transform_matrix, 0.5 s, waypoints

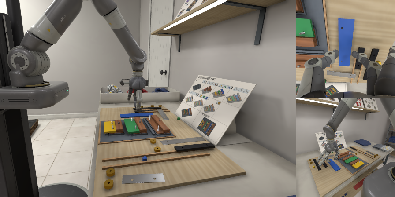R 539 143 78, 0 0 -100, -10 99 0, 38, tips 0 -32 176, 30 125 157, 0 29 178, -30 125 157. Base. Camera 449 -776 341, 16 96 -23, 99 -16 4
matrix: -0.995 -0.101 0.003 0.539 -0.101 0.995 0.000 0.143 -0.003 0.000 -1.000 0.078; gripper: 0.038; thumb: 0.000 -0.032 0.176; index: 0.030 0.125 0.157; middle: 0.000 0.029 0.178; ring: -0.030 0.125 0.157
base: 0.000 0.000 0.000

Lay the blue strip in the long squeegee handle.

matrix: -0.995 -0.098 0.004 0.540 -0.098 0.995 -0.001 0.142 -0.003 -0.001 -1.000 0.041
